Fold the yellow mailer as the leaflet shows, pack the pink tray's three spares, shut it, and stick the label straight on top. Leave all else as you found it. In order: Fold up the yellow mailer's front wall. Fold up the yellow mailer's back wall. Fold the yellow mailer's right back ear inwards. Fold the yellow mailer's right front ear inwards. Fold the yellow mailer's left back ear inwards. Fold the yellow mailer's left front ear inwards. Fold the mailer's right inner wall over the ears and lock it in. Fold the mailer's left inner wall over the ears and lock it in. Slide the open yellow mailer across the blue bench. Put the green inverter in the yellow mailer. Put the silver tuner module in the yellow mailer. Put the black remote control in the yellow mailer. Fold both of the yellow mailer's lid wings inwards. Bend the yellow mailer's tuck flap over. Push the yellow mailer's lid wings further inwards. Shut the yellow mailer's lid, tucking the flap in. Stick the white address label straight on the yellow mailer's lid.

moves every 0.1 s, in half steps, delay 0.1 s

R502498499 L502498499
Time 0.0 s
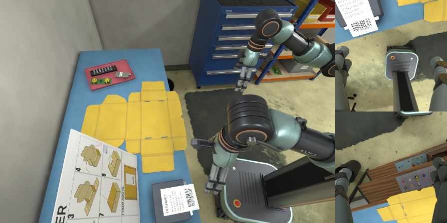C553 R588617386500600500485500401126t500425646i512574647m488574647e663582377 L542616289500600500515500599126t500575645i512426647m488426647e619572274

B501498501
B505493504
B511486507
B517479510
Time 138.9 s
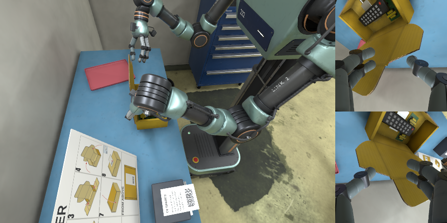C553 R473611403490580441571465439049t500466645i512533646m488533647e546605448 L480613338472581552448533421050t500534646i512467646m488467647e566604317

R499544498497524485500 L506532505508474484500
R509506499497536478500 L510502507512464479500
R512494496496540473500 L510492507514462475500
R512494496494540470500 L512494506516460474500
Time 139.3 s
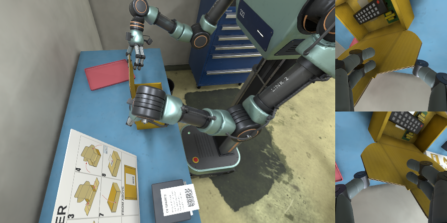C553 R470620402489580442559458431049t500466645i512533646m488533647e548605447 L480620339471580552465542416050t500534646i512467646m488467647e568606318

R515494497494538470500 L510492507514460475500
R518494494494540470500 L513492511516460474500
R519494492495538472500 L515494514517462476500
R521494488494538470500 L516494518517462476500t500498500
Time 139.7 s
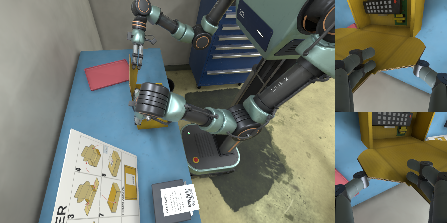C553 R472619401489580441525445421051t500465646i512533646m488533647e550606446 L482619341472580552501555416052t500536646i512467646m488467647e570606319

R521494478489536471500t500502500 L511494526517464476500
R521496470487532472500m500501500 L508496536520468476500
R516496464487520482500t500503500 L505496541520480486500t500496499
R514496458487508492500t500504500 L500496544517494496500
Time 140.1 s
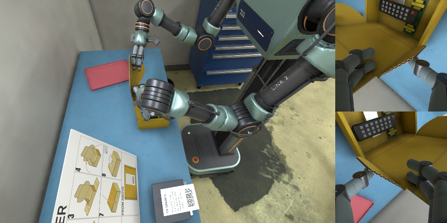C553 R476619396490578438491438422052t500464646i512533646m488533646e553607443 L484618346472579555533562429052t500536646i512467646m488468647e571607324

R510496456488494501500 L495496545511506505500
R507496458490486507500t500505499 L493496542506514513500t500496499
R503496473493488507500 L497498527503512510500t500496500
L500498510
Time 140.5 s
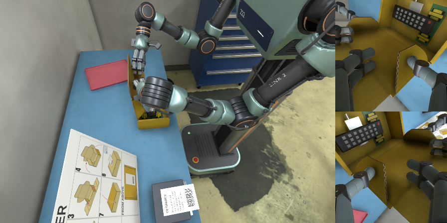C553 R478618387493573432491432428050t500465646i512533646m488533646e555607436 L483618355472573562530568434051t500535645i512467646m488467647e571608330

Lt500497500
Rt500502500 Lt500498500
Rt500501500
R507494503499502498500i500496500m500496500 L506494498503498498500t500499500i500504500m500504500
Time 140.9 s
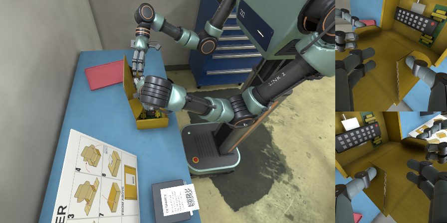C553 R478618386493572431494431428048t500467645i512533646m488533646e555607436 L483618356472572563528569433049t500533645i512467646m488467647e571608331

R526468516494514482500t500499500i500495500m500495500 L530468494510486483500t500500501m500505500
R544440527491526463500 L551440488518474467500t500501500i500505500m500505500
R533420516486530453500i500495500m500495500 L535420497524472458500i500505500m500505500
R510412493484528447500t500502500i500499500m500499500 L507412510528472453500i500505500m500504500
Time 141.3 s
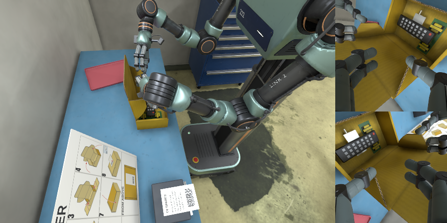C553 R483611389496570429476430433045t500467645i512529646m488529646e555608440 L488611355475571565543569442045t500533646i512470646m488471647e572608327

R487416482483528446500t500507499i500496499m500496499 L483416514530472452500t500495499i500502499m500503499
R477428482486528446500t500504500i500498500m500498500 L473428510530472452500t500483496i500509498m500510497
R474452494492532444500t500504500 L472452495523468449500t500495500i500501500m500501500
R473476510499534444500m500499500 L478476479516464447500m500500501
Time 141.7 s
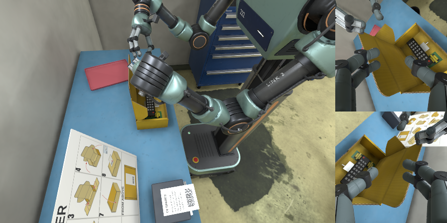C553 R482593386505561421437441450037t500471645i512525646m488526646e544603442 L486593357484564575576557468036t500528645i512475646m488476646e560602322

R471494521505536445500t500507499i500494499m500494499 L480494472513462449500t500503502m500496501
R469500525507538444500t500501500i500499500m500499500 L477500467512460447500t500501501m500498501
R466504524508536445500t500506499i500495499m500495499 L476504466509462447500
R467504523507534448500t500499501i500503501m500502501 L477504467508464450500
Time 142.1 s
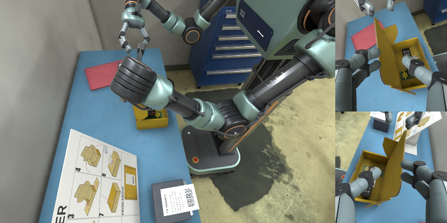C553 R475591390509559420407475471030t500475644i512522646m488523646e536599447 L481591352488562578597522498034t500526645i512475646m488476646e554598316

R479502515504522468500 L486502480505476469500
Rt500497501m500503501 L498498494
hold
L506496501500500500500
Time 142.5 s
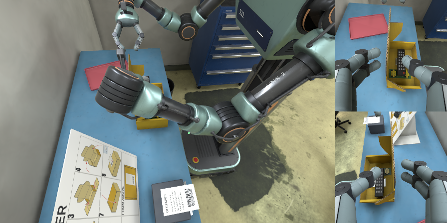C553 R470592393511558420401500486032t500475645i512524647m488524647e532596450 L477592347489562578599498515034t500526645i512475646m488475647e552595312

hold
L500500500
hold
hold
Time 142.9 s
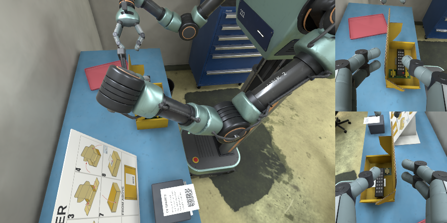C553 R470591393511559420401500486034t500474645i512525647m488525647e533596450 L477591347489562578599498515034t500526645i512475646m488475647e552595312

R501508484503500498500t500505500i500495500m500495500 L496510515t500495500i500504501m500506500
R500522468505500497500 L486522529500502500500
R499528461505498497500i500495500m500495500 L484526536500502497500t500495500i500504500m500506500
R499528464t500505500i500495500m500495500 L486526535t500495500i500506500m500506500
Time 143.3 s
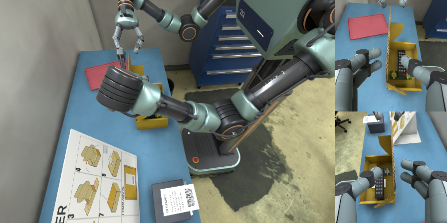C553 R470594389512560421401502486028t500477645i512522647m488522647e533596446 L476594350490562578599498515028t500523645i512477647m488479647e551596315

R503526463503500500500t500505500i500495500m500495500 L491528536t500495500i500506500m500506500
R507524465i500495500m500495500 L496526535t500495500m500506500
R508512480t500505500i500495500m500495500 L501512522t500495500i500506500m500506500
Rt500505500i500495500m500495500 L503504508t500495500i500506500m500506500
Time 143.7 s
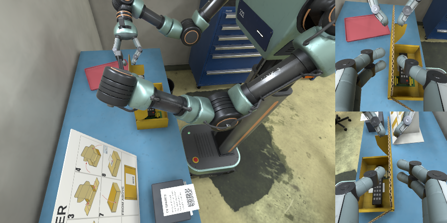C553 R470600381513561422401503486017t500482645i512517647m488516647e534597438 L473600358491562578599497514016t500517645i512483647m488485647e551597323

Ri500495500m500495500 Lt500495500i500506500m500506500
Rt500505500i500495500m500495500 Lt500495500i500506500m500506500
Rt500505500i500494500m500495500 Lt500495500i500506499m500506499
R503498500501500504500i500494500m500494500 L504496499499502506500t500495500i500506499
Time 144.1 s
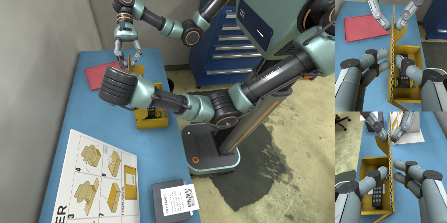C553 R470601381513561422401503486006t500487645i512511647m488511647e535597437 L473601359491562578599497514004t500512645i512489647m488492647e551597324

R517500503497500527500t500505500i500494500m500495500 L517498503495502528500t500496498i500503498m500504498
R531502505492500550500t500504498i500497498m500497498 L531500505492500550500t500489494i500508496m500510495
R541502505490500561500t500512494i500491495m500492496 L539502507490498561500t500482489i500514493m500515492
R541504505489500564500t500518489i500484491m500487493 L539504507491500563500t500481489i500516492m500515492
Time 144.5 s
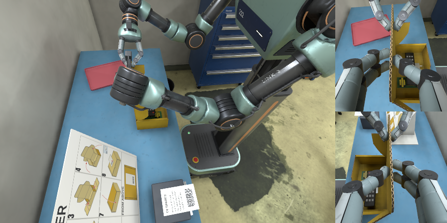C553 R472601381501561421402483486000t500490646i512508648m488507647e543602438 L475601359479561576598517514000t500509645i512492646m488494646e559602325

R536506506491500563500t500519489i500482491m500487493 L538508505491500563500i500517492m500514493
R536510506491500563500t500519490i500481491m500487494 L535512504491500563500
R536514506490498561500i500480490 L535516504490500561500m500513494
R536520506490498561500 L535520504488500563500i500518491
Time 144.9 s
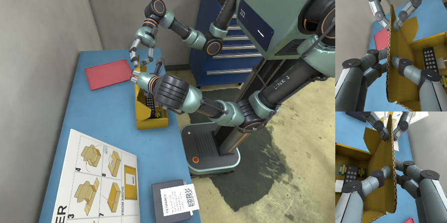C553 R480603382473549417422438489000t500492644i512509647m488505645e566610438 L483603361451548573578561512000t500508644i512491647m488496645e582610329

R535524507489500564500 L532526504489500564500
R531526505489500564500 L530528504491502563500
R524528503491498563500 L522528504490500561500
R518528502493498559500 L516528501490500559500
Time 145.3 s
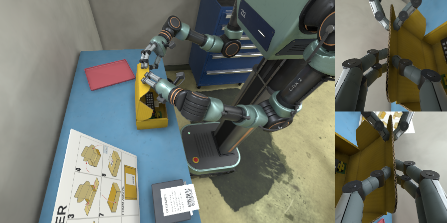C553 R487606383456525414459409495000t500492644i512509647m488505646e589611441 L490606362434525570541591506000t500508644i512491647m488496646e605612332

R511530502492500557500 L510530500492500557500
R507530500491500556500 L504530499491500556500
R504530499491500556500 L500530500491500556500
R500528500492498555500 L497528500491500556500
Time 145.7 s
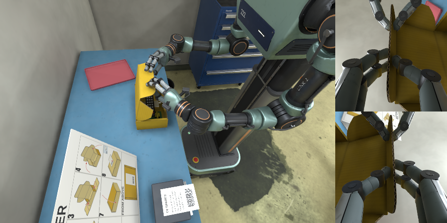C553 R490612383450499413502400500000t500493644i512509647m488505646e597610444 L493612362428499570499600500000t500508644i512492646m488496646e613611333

R497528500492498555500 L494528499491500556500
R494530499491498560500 L492530499491500560500
R490530500491500563500 L489530498491500563500
R486530498490500561500 L483528497491500560500
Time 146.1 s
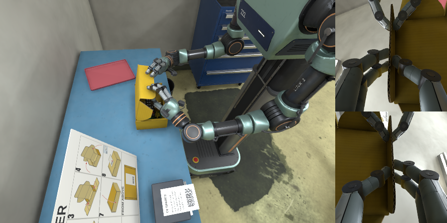C553 R489617383457473414543410506000t500492645i512508647m488505646e590612445 L493617362434474570457590493000t500508644i512492646m488495646e607612332

R483526497492500555500 L480524497492500555500
R490516500496500535500 L488514496494500533500
L496504498498500511500
hold
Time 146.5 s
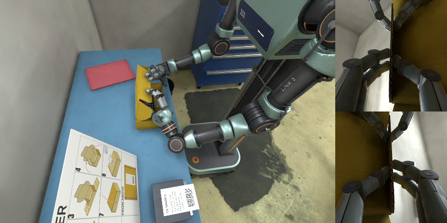C553 R486622383470454416573433511000t500492645i512507647m488506646e573612444 L490622361447455572427568489000t500508644i512493646m488495646e590612330

hold
hold
hold
R506492501506500474500t500516492i500484492m500489495 L503490500504502475500t500485492i500514493m500513494
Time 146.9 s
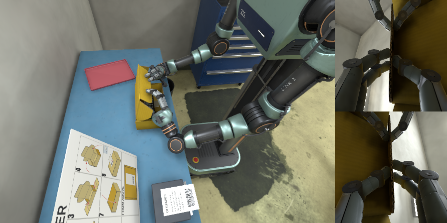C553 R487622383471454416574434511000t500492645i512507647m488506646e573612444 L490622362448454572427567489000t500508644i512493646m488495646e590612330

R514482502509500447500t500507497i500493497m500495498 L511480502509502447500t500494497i500506498m500505498
R520476503509500437500t500499500i500501500m500500499 L520474503509500437500t500501500i500499500m500499500
R518476504510500439500t500498500i500502500m500501500 L517474503510500439500t500502500i500497500m500499500
R510476503510500439500t500497500i500503500m500502500 L507474500510500441500t500502500i500496500m500497500
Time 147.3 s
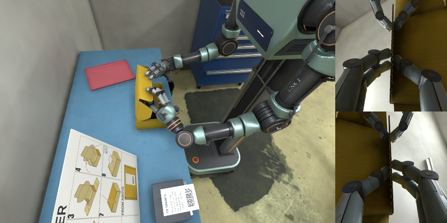C553 R488619383459469414550413507000t500491645i512508647m488507647e587612445 L492620362436470571451587492000t500510645i512493646m488494647e604612331

R504474502510500441500t500496500i500504500m500503500 L503472498510500441500t500503500i500496500m500497500
R503472505508500445500t500490500i500511499m500511499 L506472498509500444500t500511500i500490500m500486499
R506470505508500445500t500482500i500520499m500522499 L506470498511500446500t500519501i500482501m500480500
R512470521507500448500t500476500i500524499m500530498 L517470486508498450500t500526501i500475501m500474500
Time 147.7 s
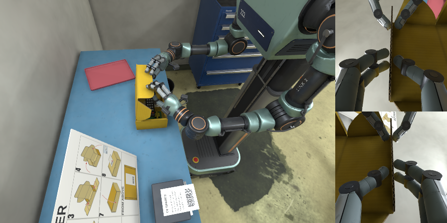C553 R490615384451496413508400501009t500486645i512513647m488512647e597610445 L493615361428496570493600498008t500514645i512488646m488489647e613611332

R522468548506502457500t500479500i500521500m500524500 L537470462507498458500i500478500m500479500
R518478566512494465500m500512500 L538480443501508463500i500486500
R499496567523478474500i500506500 L520498434488522467500
R478510569531468475500 L502510427478530466500
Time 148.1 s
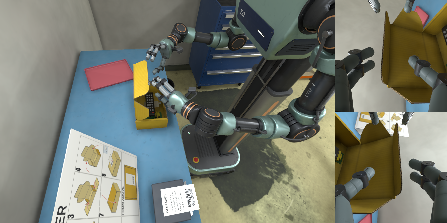C553 R493610393455518413474404493059t500462645i512537646m488539646e597610459 L499609354432518571527596501058t500538646i512463647m488464647e617609317

R469518576536466474500 L494518419473534465500
R464518570535470470500 L487520423475532461500
R455518554532480462500 L475518437479520453500
R447520533529494457500 L459520453486506449500
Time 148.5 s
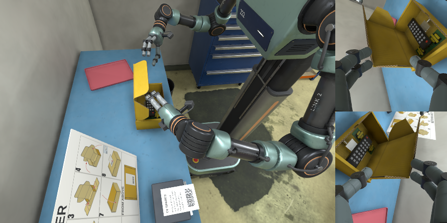C553 R488614409483547414461416462062t500460645i512539646m488539646e572604482 L498614337459547578548584475061t500540646i512462647m488462646e600602291

R438524512527506451500 L444522469491494445500
R430524498524514448500 L433524479492486444500
R429524494524516451500 L431526483492484444500
R442520495521514458500 L443520489494486453500
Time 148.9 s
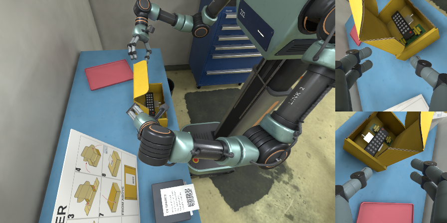C553 R474619413502565424434444450062t500460645i512539646m488539646e549603469 L487619329481566573578556470061t500540646i512461647m488461646e574601298

R472508498513508476500 L472508495495492476500
hold
R508496501
hold
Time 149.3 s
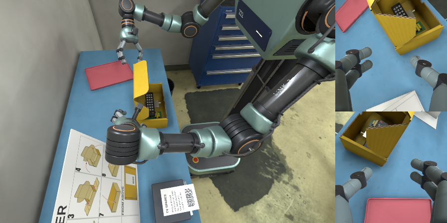C553 R466622413512571430421464450062t500460645i512539646m488539646e537598461 L478623327491571570590536474061t500540646i512461647m488461646e561598303

L500498500500500500500
hold
R497500500
R499500498
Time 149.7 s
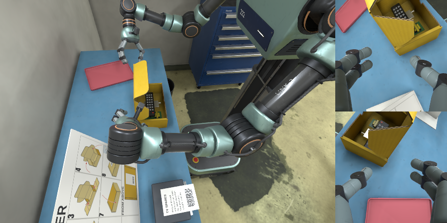C553 R467622413511571430421464450062t500460645i512539646m488539646e538599461 L479622327491571570590536474061t500540646i512461647m488461646e560597303

hold
hold
hold
R508498484499500506500t500503500i500498500m500498500 L500498520499502506500t500497500i500503500m500502500
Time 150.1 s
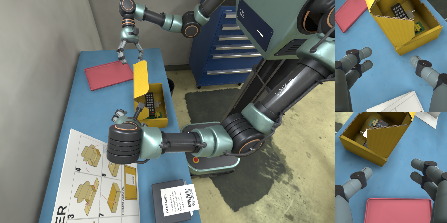C553 R466623412511571430421463450062t500460645i512539646m488539646e537598460 L479622327491571570590536474061t500540646i512461647m488461646e560598303

R516496467498500511500t500505500i500495500m500495500 L498496538498504511500t500495500i500505500m500505500
R520494459498500514500 L498494546499504513500
R518492460498498514500t500505500i500495500m500495500 L500494544499506513500t500495500i500505500m500505500
R520494459498492518500t500505500i500495500m500495500 L504492547496510518500t500495500i500505500m500505500
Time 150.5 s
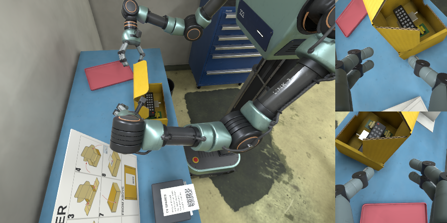C553 R468622406506571430424458451055t500464645i512536646m488536646e541601457 L478622334488571569586542472054t500536646i512465647m488465646e561600307

R521494461500490517500t500505500i500495500 L508492546493510517500t500495500i500505500m500505500
R519500472495510493500t500505500i500495500m500495500 L510500535507490495500t500494500i500505500m500505500
R516506481490534465500t500505500i500495500m500496500 L511508522521466470500t500494500i500505500m500505500
R512510486486546453500t500505500i500495500m500496500 L509512516527456459500t500494500i500505500m500505500
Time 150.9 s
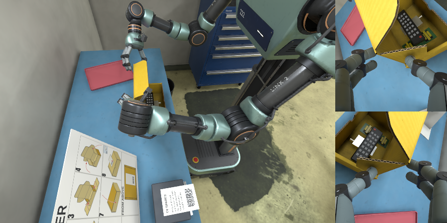C553 R472622398502570429427453451044t500469645i512531647m488531646e546604451 L479621343484570569583547471044t500531646i512470647m488470646e564603314

R511510487485548452500t500505500i500495500m500496500 L508510514527454456500t500494500i500505500m500505500
R510512490485546452500t500505500i500495500m500496500 L506510513527452456500t500494500i500505500m500505500
R507510490486542453500t500505500i500495500m500496500 L504510512527456461500t500494500i500505500m500505500
R504506485492528471500t500504500i500495500m500496500 L499506516515474477500t500494500i500505500m500505500
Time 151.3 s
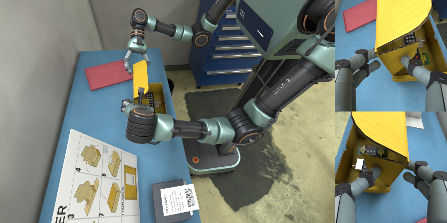C553 R474624395500561421403481485033t500475645i512525646m488527646e551606453 L480624346481561577598518510031t500524646i512476647m488475646e569605314

R500502483t500504500i500499500m500496500 L494502516506490491500t500501500i500505500m500505500
R497498482t500499500i500501500m500496500 L491498519t500499500i500501500m500501500
R496498481m500496500 L491498519t500495498i500503499m500503499
R498498480m500496500 L494498519t500492498
